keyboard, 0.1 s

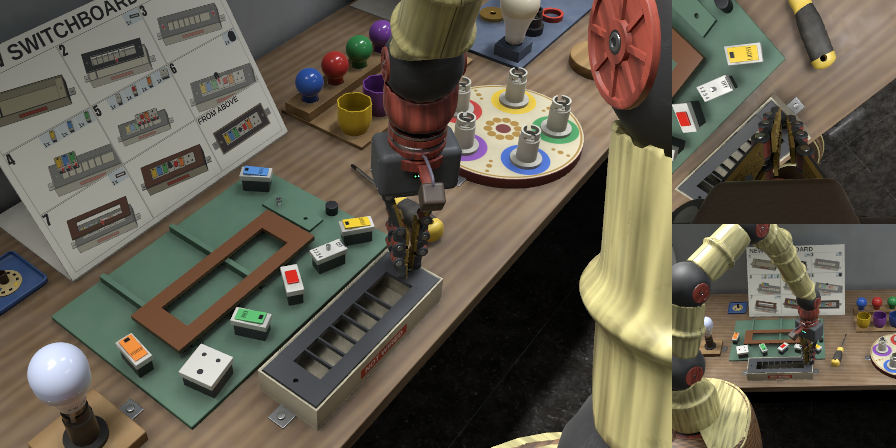R 79 693 682, -1 100 0, 98 1 18, 7. Camera 1533, -1 68 73, 100 1 0

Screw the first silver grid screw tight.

> d1 s1 e12 x2
